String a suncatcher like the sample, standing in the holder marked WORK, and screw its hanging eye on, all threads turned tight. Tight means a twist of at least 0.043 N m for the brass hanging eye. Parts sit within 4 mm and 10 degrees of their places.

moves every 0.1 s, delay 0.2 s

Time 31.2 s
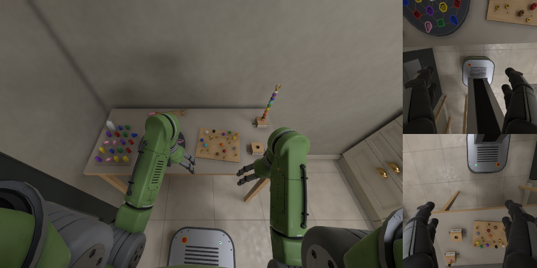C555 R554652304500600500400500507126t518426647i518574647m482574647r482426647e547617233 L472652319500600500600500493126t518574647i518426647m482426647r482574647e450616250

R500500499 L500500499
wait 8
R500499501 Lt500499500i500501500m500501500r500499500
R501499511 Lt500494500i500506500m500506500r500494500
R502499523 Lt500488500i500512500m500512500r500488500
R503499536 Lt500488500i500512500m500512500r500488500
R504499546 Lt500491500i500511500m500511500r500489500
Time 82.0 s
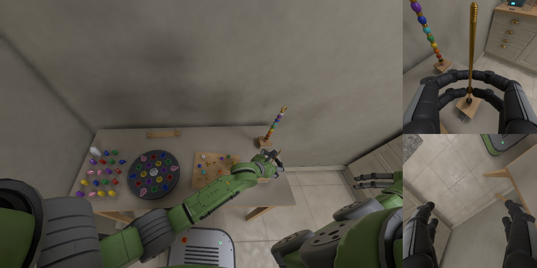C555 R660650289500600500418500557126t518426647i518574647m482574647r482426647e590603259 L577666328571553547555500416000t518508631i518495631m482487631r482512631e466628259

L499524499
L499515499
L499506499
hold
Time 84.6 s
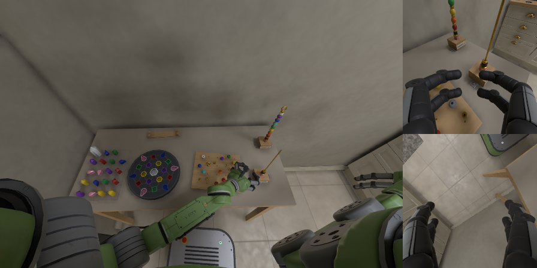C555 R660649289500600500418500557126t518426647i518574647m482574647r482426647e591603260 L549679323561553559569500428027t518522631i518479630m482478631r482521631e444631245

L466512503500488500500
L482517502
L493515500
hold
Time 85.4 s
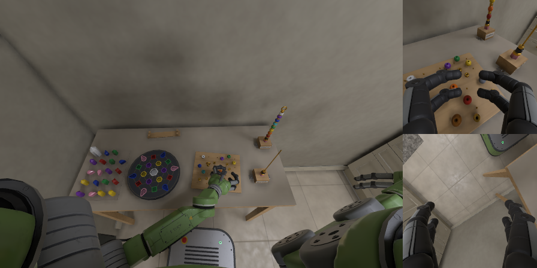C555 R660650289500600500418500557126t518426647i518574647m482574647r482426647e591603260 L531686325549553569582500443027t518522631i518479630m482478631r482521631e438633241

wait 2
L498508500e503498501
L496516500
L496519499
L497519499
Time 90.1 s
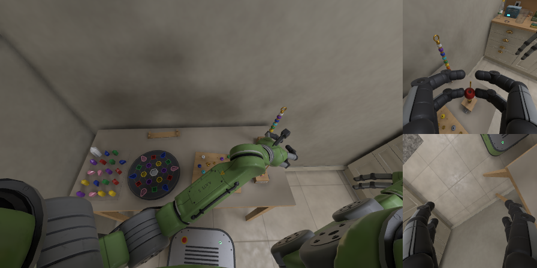C555 R660650289500600500418500557126t518426647i518574647m482574647r482426647e590604259 L572625324571553547555501416015t518515630i518485631m482484630r482516631e464616257

L500501499500500499500
hold
L498500499r500495498
hold
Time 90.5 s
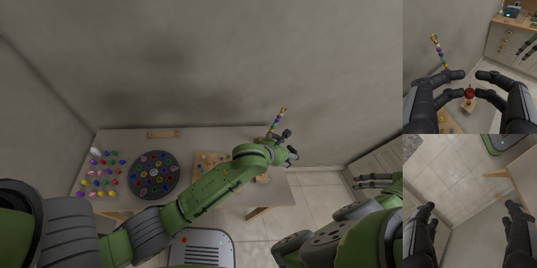C555 R660650289500600500418500557126t518426647i518574647m482574647r482426647e590604259 L573627325571553547555500416015t518515630i518485631m482484630r482516631e465617258

Lm500506498
hold
L504499502
L510499505m500506498
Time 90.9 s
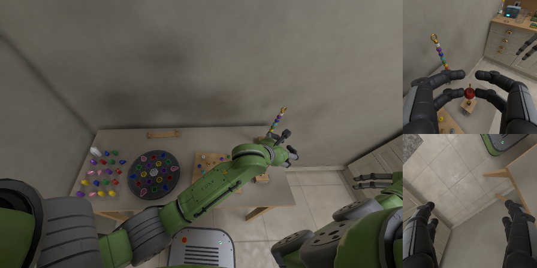C555 R660650289500600500418500557126t518426647i518574647m482574647r482426647e590604259 L573627325571553547555500416015t518515630i518485631m482484631r482516631e465617258

L511500506r500494498
L509501505
L505502503
L502503501500501500500
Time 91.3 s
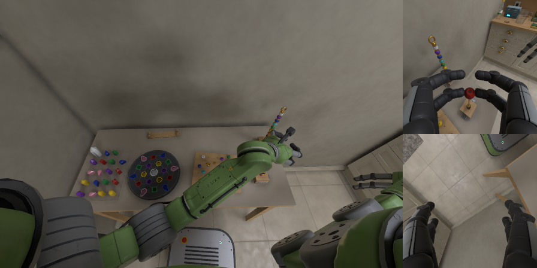C555 R660650289500600500418500557126t518426647i518574647m482574647r482426647e590604259 L577627328571553547555500416015t518515630i518485631m482484631r482516631e469616260

L500504499
L499506499500500500500
L498509499
L499512499m500506497
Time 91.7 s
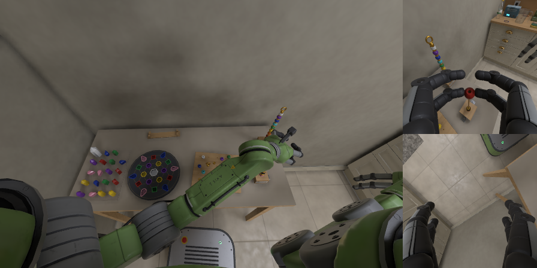C555 R660650289500600500418500557126t518426647i518574647m482574647r482426647e590604259 L578630328571553546554500416015t518515630i518485631m482484631r482516631e470616261

L499519500
L499525500
L498533500
L498540500m500507496
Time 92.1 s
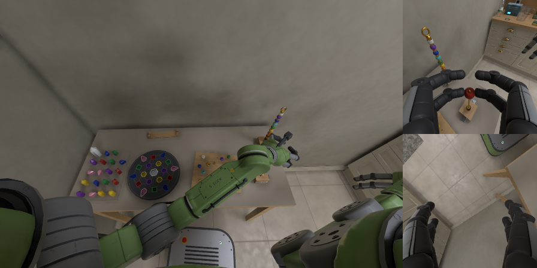C555 R660650289500600500418500557126t518426647i518574647m482574647r482426647e590604259 L578636328571553546554500416015t518515630i518485631m482484631r482516631e469618260

L498544499
L499547499
L499548499
L499546499
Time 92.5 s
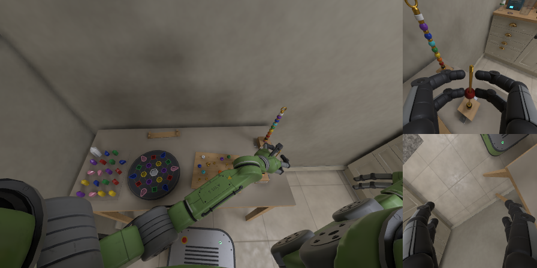C555 R660650289500600500418500557126t518426647i518574647m482574647r482426647e590604259 L578657329571553546554500416015t518515630i518485631m482484631r482516631e468625260

L498541499
L498533499
L499523499
L499515498
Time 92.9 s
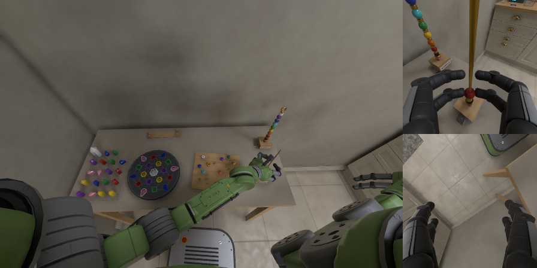C555 R660650289500600500418500557126t518426647i518574647m482574647r482426647e590604259 L578675329571553546554500416015t518515630i518485631m482484631r482516631e468629260

Re501499500 L499506499e501507500
L498502499
Lr500494497
hold
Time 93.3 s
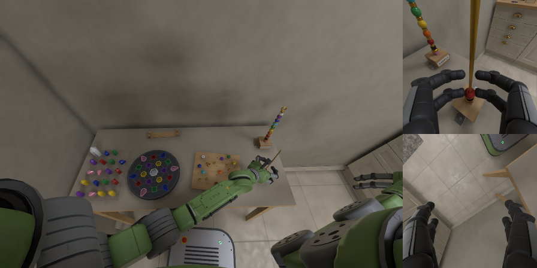C555 R660649289500600500418500557126t518426647i518574647m482574647r482426647e590602259 L578678329571553546554500416015t518515630i518485631m482484630r482516631e468631260

Lt500502500i500497500m500504497r500496497
Lt500505500i500495500m500501497r500499497
Lm500500497r500500498
Lm500500498r500501499
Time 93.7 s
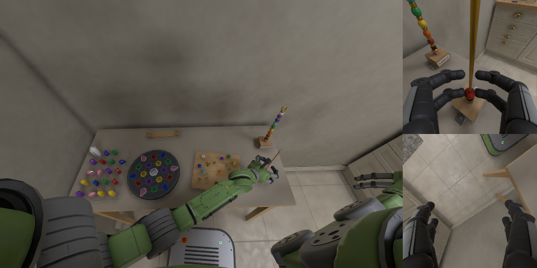C555 R660649289500600500418500557126t518426647i518574647m482574647r482426647e590602259 L578679329571553546554500416019t518517630i518483631m482484630r482516630e468631260

Lm500499499
Lm500499500r500501500
L498499498r500501500
L491498494m500498501r500502501
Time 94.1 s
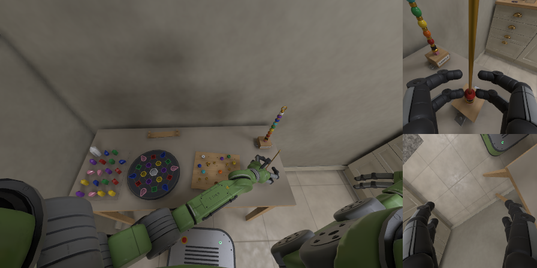C555 R660649289500600500418500557126t518426647i518574647m482574647r482426647e590602259 L578678329571553546554500416025t518520630i518480631m482482628r482518629e468631260

L483497489t500498500i500502500m500500502r500500501
L473495484500498500500t500497499i500503499m500501501r500498500
L465496482500496500500t500498500i500502500m500500501r500499501
L457500484500494500500t500498500i500502499m500501500r500498500
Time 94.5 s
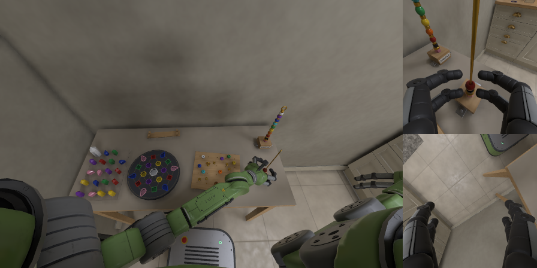C555 R660649289500600500418500557126t518426647i518574647m482574647r482426647e590602259 L573678325571553546555500416023t518520630i518480631m482481630r482519630e464631258

L453505487500492499500t500500501i500500501m500500501r500501501
L455510490500491499500
L461514493501491500500
L475517496501494500500
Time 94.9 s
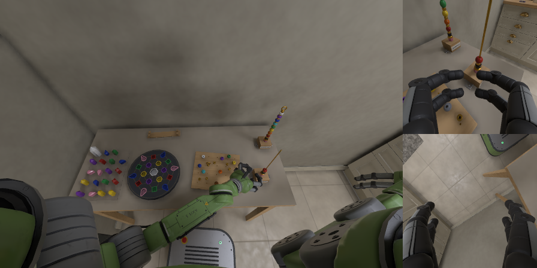C555 R660649289500600500418500557126t518426647i518574647m482574647r482426647e590602260 L555679320566553553563500422020t518518630i518482630m482482630r482517630e450631249

L489518498500497500500
L497511499
L499504499
hold
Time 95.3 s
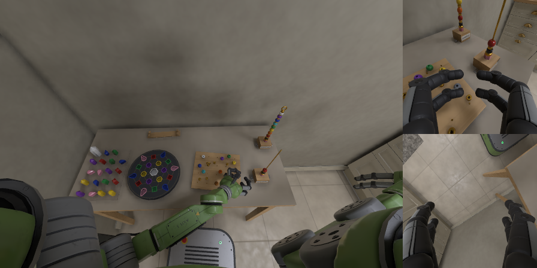C555 R660649289500600500418500557126t518426647i518574647m482574647r482426647e591602260 L546686319562553558568500427020t518518631i518482631m482482631r482518631e442633245

hold
L498508499e503497501
L497516499
L498520499
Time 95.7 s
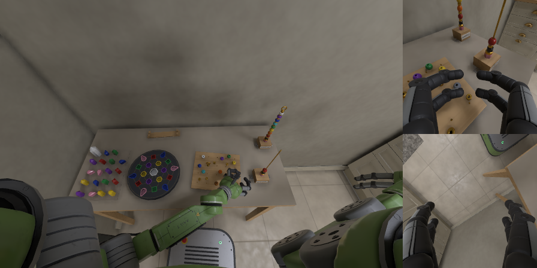C555 R660649289500600500418500557126t518426647i518574647m482574647r482426647e590602260 L546687318562553558568500427020t518518631i518482631m482482631r482518631e442633245

L499520499
L499515499
L498510499
L499504499
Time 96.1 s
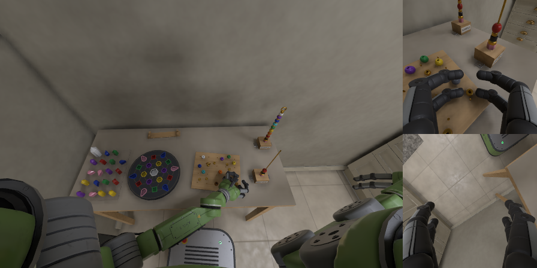C555 R660650289500600500418500557126t518426647i518574647m482574647r482426647e590603259 L545697318562553558568500427020t518518631i518482631m482482631r482518631e444636246

hold
hold
Lt500497500i500503500m500503500r500497500
Lt500495500i500506500m500505500r500495500
Lm500505500r500495500
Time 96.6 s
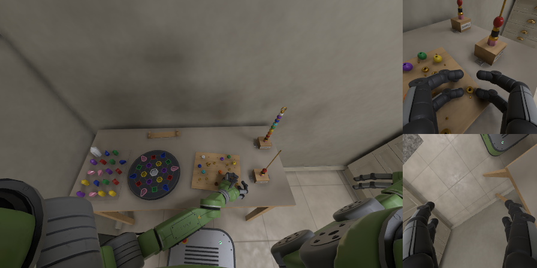C555 R660650289500600500418500557126t518426647i518574647m482574647r482426647e590603260 L545698318562553558568500427020t518518631i518482631m482482631r482518631e444636246

Lt500496500i500506500m500505500r500495500
Lt500497500i500506500m500505500r500495500
Lt500497500i500506500m500505500r500495500
Lt500497500i500506500m500501500r500499500
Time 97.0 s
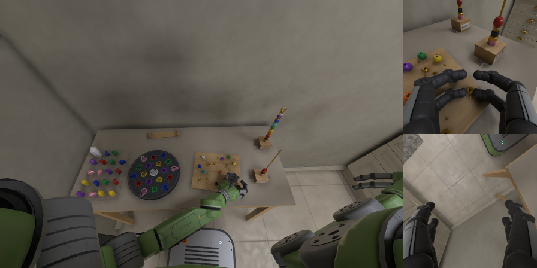C555 R660650289500600500418500557126t518426647i518574647m482574647r482426647e590603259 L545698318562553558568500427007t518512631i518489631m482488631r482513631e444636246

Lt500496500i500505499r500500499
Lt500496500
Lt500496500
Lt500500499m500502499r500498499
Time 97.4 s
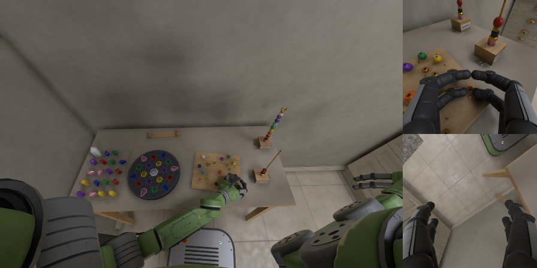C555 R660650289500600500418500557126t518426647i518574647m482574647r482426647e590603260 L545698318562553558568500427000t518508631i518494631m482488632r482513631e444636246

Lt500500498i500503498m500504498r500497498
hold
Lt500499499
Li500502499
Lm500503498
L499498499
L499491499
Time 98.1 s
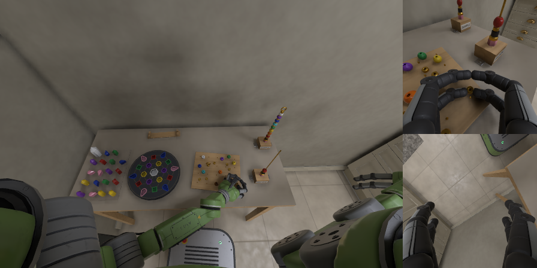C555 R660650289500600500418500557126t518426647i518574647m482574647r482426647e590603260 L545698318562553558568500427000t518508630i518495630m482488631r482513631e444636246

L499481499
L501469500
L504458501
L508451503501502500500
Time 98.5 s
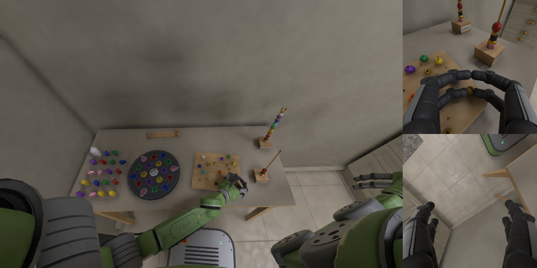C555 R660650289500600500418500557126t518426647i518574647m482574647r482426647e590603259 L545693318562553558568500427000t518508630i518495630m482488631r482513631e443634245

L513449504501504500500
L516448506500504500500
L518448506500504500500
L518449506500504500500
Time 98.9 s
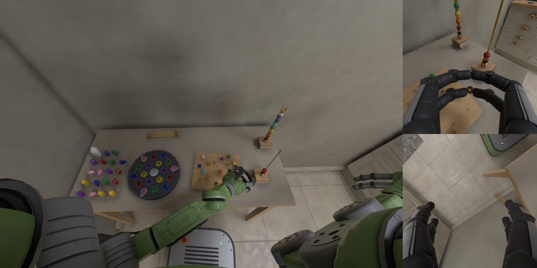C555 R660650289500600500418500557126t518426647i518574647m482574647r482426647e590603260 L550671320564553556566500424000t518508630i518495630m482488631r482513631e445628246

L518448506500504500500
L517448506500504500500
L517448506500504500500
L517449506500504500500
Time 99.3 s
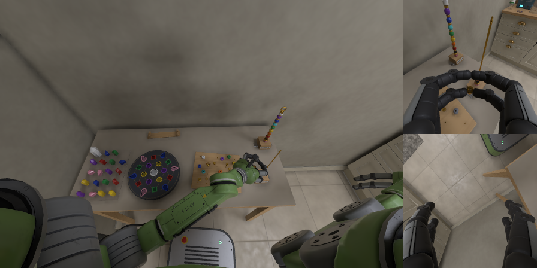C555 R660650289500600500418500557126t518426647i518574647m482574647r482426647e590603259 L557652322567553552562500421000t518508630i518495630m482488631r482513631e450625249

L517452506500504500500
L517464506500504500500
L517478507
L512494505500501499500
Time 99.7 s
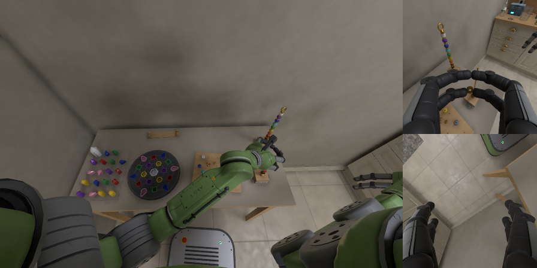C555 R660650289500600500418500557126t518426647i518574647m482574647r482426647e590603259 L567628325570553548556501417000t518508630i518495630m482488631r482513631e461617256

L507504503
L502506501
hold
hold
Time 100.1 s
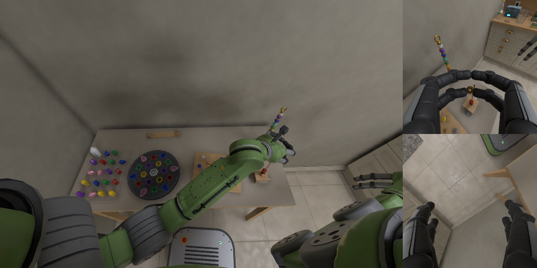C555 R660650289500600500418500557126t518426647i518574647m482574647r482426647e590603259 L571626327571553546555500416000t518508630i518495630m482488631r482513631e465617258

hold
hold
L504499499
L509499498
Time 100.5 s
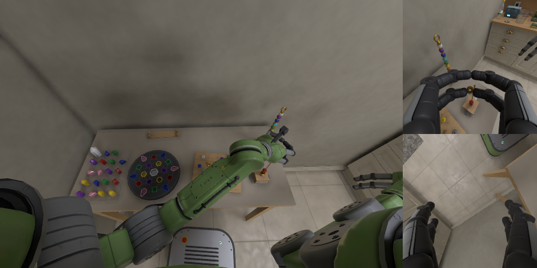C555 R660650289500600500418500557126t518426647i518574647m482574647r482426647e590603259 L572627328571553547555500416000t518508630i518495630m482488631r482513631e465617259

L509500498
L507502499
L504502499
L501503499500500500500
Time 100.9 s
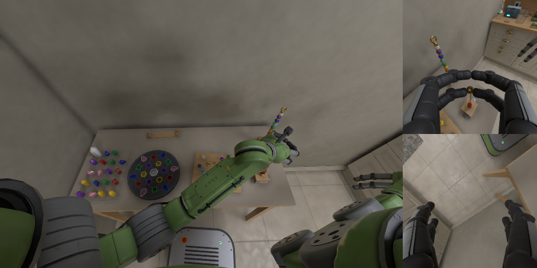C555 R660650289500600500418500557126t518426647i518574647m482574647r482426647e590603259 L575627327571553547555500416000t518508630i518495630m482488631r482513631e467616259

L500504499
L499506499
L499510499
L499515499
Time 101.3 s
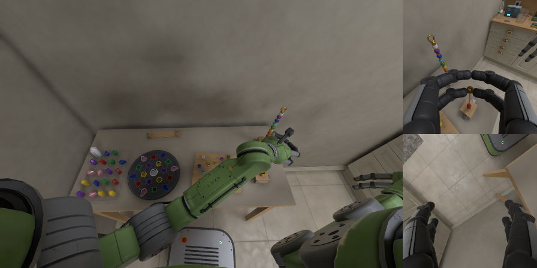C555 R660650289500600500418500557126t518426647i518574647m482574647r482426647e590603259 L577630328571553547555500416000t518508630i518495630m482488631r482513631e468617260

L499522499
L499531499
L499540499
L499547499
